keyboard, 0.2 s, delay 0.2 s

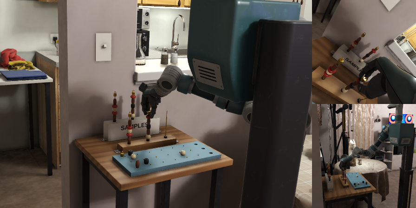R -5 430 1428, -1 97 23, -52 -20 83, 15, tips 15 32 124, 24 62 125, 6 61 125, -10 41 60, -21 39 55. Base. Camera 574, 1 26 96, 100 -5 0

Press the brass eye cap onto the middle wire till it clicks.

> r4 little 0 0 1
